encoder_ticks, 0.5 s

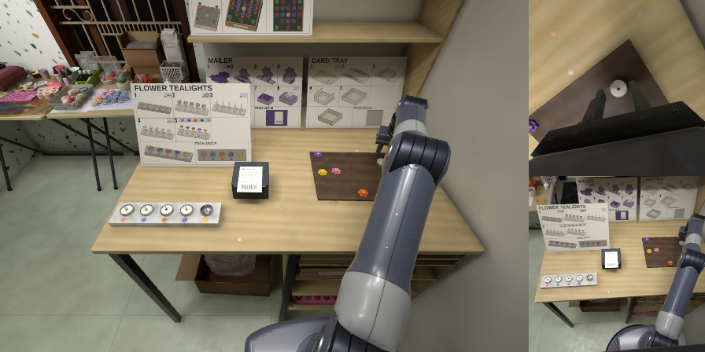R joints 33 67 28 2 71 -7, 662 -379 52, 22 -11 -97, -44 -90 0, 44. Torso joints 424. Base. Head -6 45. Camera 22 144 632, 70 -7 -71, -10 -99 0
2420,2811,2364,2067,2858,1967,44,424,0,0,2048,1980,2561

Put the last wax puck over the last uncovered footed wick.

2418,2811,2372,2066,2850,1968,44,424,0,0,2048,1980,2561
